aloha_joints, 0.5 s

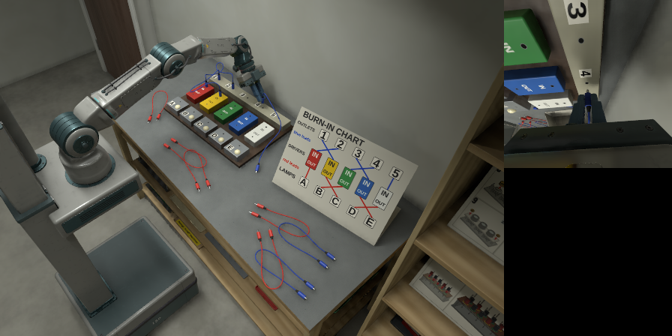R joints -1 71 7 43 -45 73 108, 771 -88 94, 3 -59 -81, 100 4 0, 11. Torso joints 540. Base. Camera -138 -1042 1164, 44 49 -75, 74 -67 -1
[-0.020, 1.234, 0.116, 0.752, -0.781, 1.279, 1.876, 0.10, 0.540, 0.000, 0.000, 0.000]

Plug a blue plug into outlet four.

[-0.020, 1.249, 0.113, 0.745, -0.781, 1.270, 1.879, 0.00, 0.540, 0.000, 0.000, 0.000]
